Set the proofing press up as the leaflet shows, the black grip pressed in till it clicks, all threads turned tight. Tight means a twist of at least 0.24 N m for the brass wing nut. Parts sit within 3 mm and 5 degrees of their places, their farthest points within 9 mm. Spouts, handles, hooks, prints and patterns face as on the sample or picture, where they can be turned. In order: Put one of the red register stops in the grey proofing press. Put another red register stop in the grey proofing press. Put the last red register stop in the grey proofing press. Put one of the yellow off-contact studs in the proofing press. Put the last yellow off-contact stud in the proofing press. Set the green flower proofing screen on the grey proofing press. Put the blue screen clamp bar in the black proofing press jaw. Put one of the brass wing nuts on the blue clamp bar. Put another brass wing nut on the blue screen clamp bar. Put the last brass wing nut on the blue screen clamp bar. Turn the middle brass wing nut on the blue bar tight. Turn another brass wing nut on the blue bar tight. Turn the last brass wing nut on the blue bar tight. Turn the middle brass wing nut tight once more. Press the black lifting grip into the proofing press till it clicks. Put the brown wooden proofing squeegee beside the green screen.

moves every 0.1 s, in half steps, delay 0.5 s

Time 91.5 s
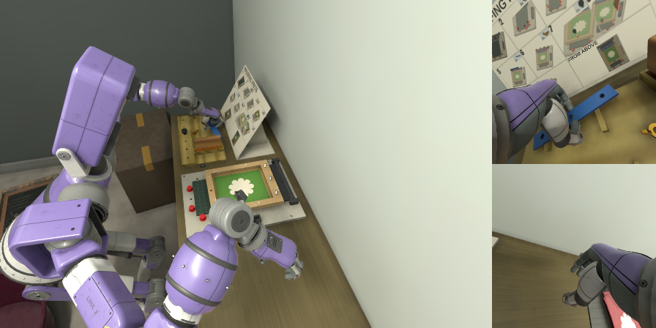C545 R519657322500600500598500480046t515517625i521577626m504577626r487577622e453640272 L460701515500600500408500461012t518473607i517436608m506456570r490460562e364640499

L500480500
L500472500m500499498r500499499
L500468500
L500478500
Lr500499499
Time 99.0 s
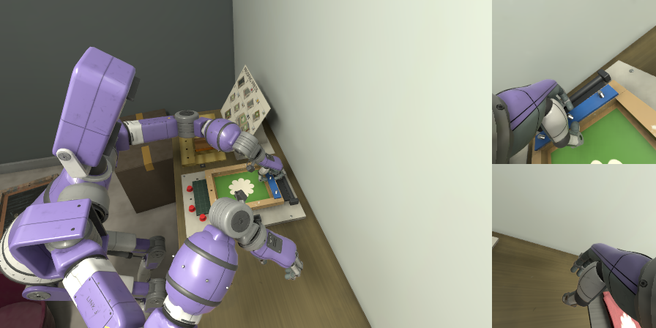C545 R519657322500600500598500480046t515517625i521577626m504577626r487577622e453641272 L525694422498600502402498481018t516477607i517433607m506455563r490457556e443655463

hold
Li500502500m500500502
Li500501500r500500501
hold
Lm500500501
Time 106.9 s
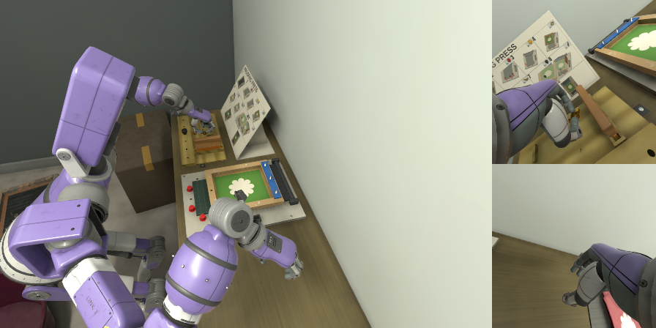C545 R519656322500600500598500480046t515517625i521577626m504577626r487577622e453640272 L456680482500600500401500486004t518467607i519441608m507456566r490459559e360637498

L577508418e617522476
L575508420
L575508420m500500501
L574508418
L574508418
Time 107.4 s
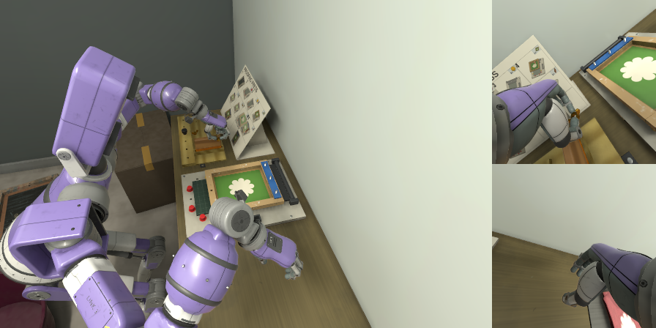C545 R519656322500600500598500480046t515517625i521577626m504577626r487577622e453640272 L478678459499600500401499486004t518468607i518441608m507456566r490459559e390646499

L575508420
L575508420t499498498m500500499r500499499e584502434
L572508420t499497498i501505497m500499498r500499498e577498430
L574506418t499496498e572496425
L575508420t500496497i501506496m500499498r500499498e567498420
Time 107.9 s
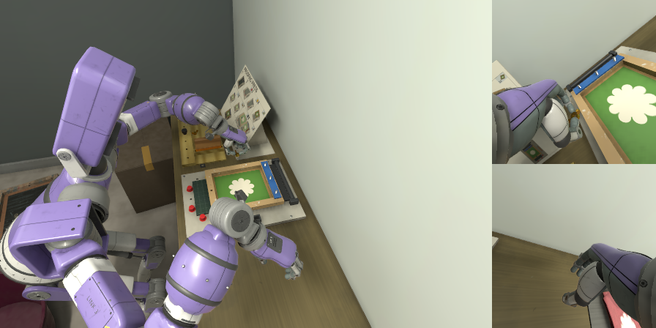C545 R519657322500600500598500480046t515517625i521577626m504577626r487577622e453640272 L496680440499600500401499486004t518468607i518441608m507456567r490459560e418651488

L574510421t500495497i501507496m500500498r500499498e561498414
L570510425m500500498e551498415
L560512435e540498424
L541516456e524500448
L521520479
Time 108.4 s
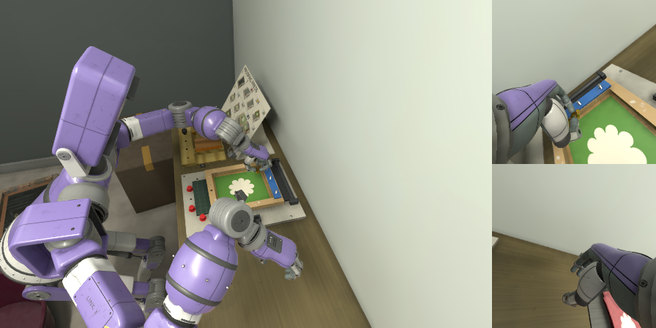C545 R519657322500600500598500480046t515517625i521577626m504577626r487577622e453640272 L516682419499600500401499486004t517467607i518441608m507455565r490457558e439650468

L509514494t499496498i501506497
L504506499t499498499i501504498
Lt499499499m500500501r500501501
Lm500500502r500501502
Lm500501503
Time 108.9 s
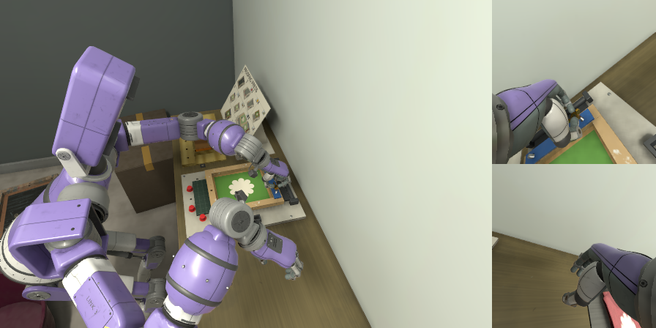C545 R519657322500600500598500480046t515517625i521577626m504577626r487577622e453640272 L529686405499600500401499486004t518467607i518441608m507455563r490457556e449650452

L499502501r500501502
L499502501504500501500
L501504501506500503500
L503502500506500503500
L501504501504500504500
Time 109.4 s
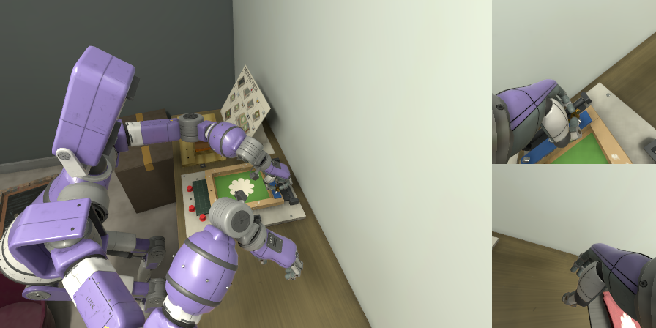C545 R519657322500600500598500480046t515517625i521577626m504577626r487577622e453640272 L529687405500600500401500486004t517467607i518441608m507456565r490458558e449651451

L500502500503500503500
L500506500
L500512500503500500500
Lm500500501
Lt499498499i501505497m500499500
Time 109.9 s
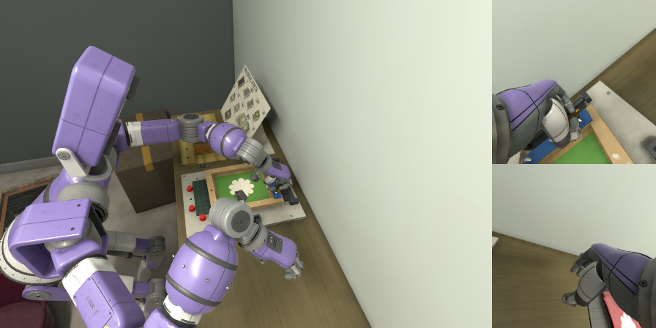C545 R519657322500600500598500480046t515517625i521577626m504577626r487577622e453640272 L530688405497600504401498486004t517467607i518441608m507456566r490458559e450650450

Li501506497m500499499r500499499
Li501507496m500499498r500499498
Lt500497499i502508495m500500497
Lr500499498
L500504503
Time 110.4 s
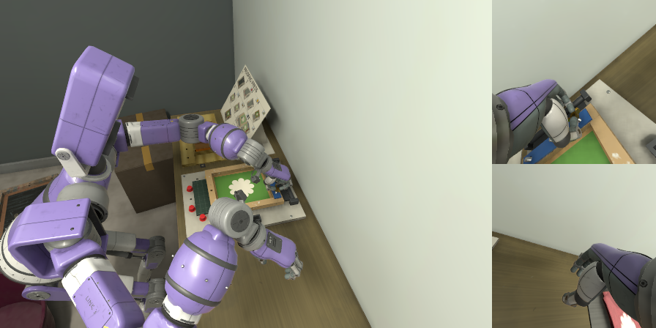C545 R519656322500600500598500480046t515517625i521577626m504577626r487577622e453640272 L529688405497600505401498486003t517467605i518440609m507456567r490458559e450650449

L501504501i501508496
L503504503
L500504503
L497506503
hold
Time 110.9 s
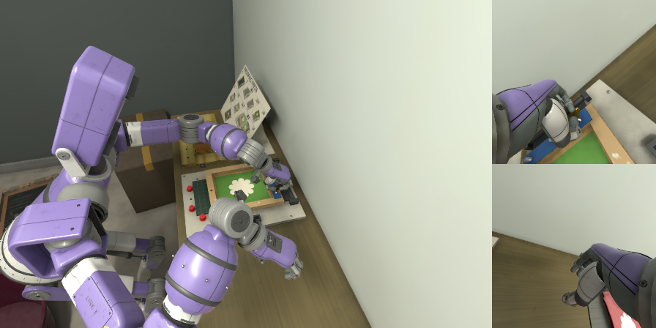C545 R519657322500600500598500480046t515517625i521577626m504577626r487577622e453640272 L529688405497600505401498486003t518466605i519440608m507455563r490457556e450650449

L496506499
L497506497
L499506496
L503502497t499498499m500499499
L503500497t499500500i500505497
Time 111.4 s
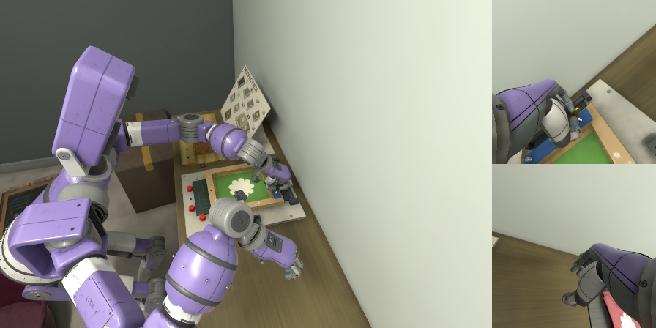C545 R519656322500600500598500480046t515517625i521577626m504577626r487577622e453640272 L529688406497600505401498486003t518466605i519440609m507456563r490457556e450650449

L504500499i500504497m500500502r500501501
Lm500501503r500501502
L501500501m500501503
L500502503r500501502
hold
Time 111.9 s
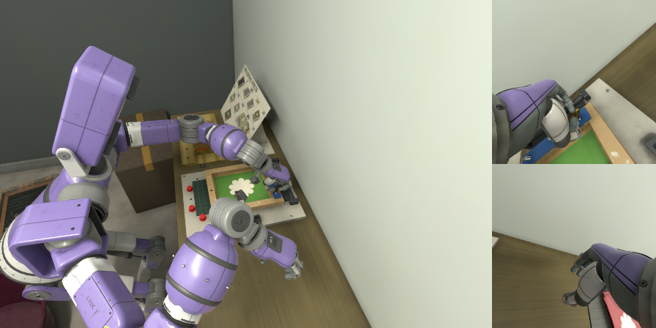C545 R519656322500600500598500480046t515517625i521577626m504577626r487577622e453640272 L529689405497600505401498486004t517467607i519442608m507455562r490457556e450651449

hold
hold
L500504500
L500508500t500498498i500502499m500500501
L500508500
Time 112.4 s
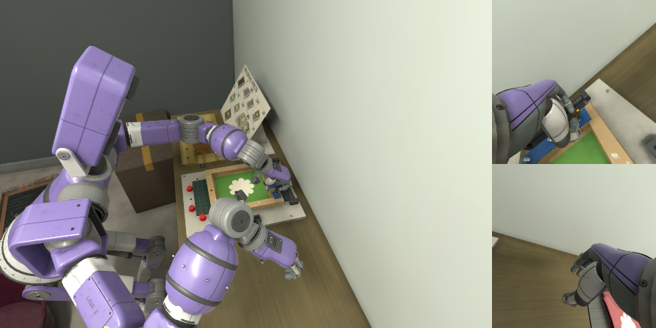C545 R519657322500600500598500480046t515517625i521577626m504577626r487577622e453640272 L529689405497600505401498486004t517468607i519442607m507456566r490458559e450651449

Lt500497498i500503499
Lt501496498i501504499
Li501505499m500500499r500499499
Li501504499
Lt500499499i500501499r500500499
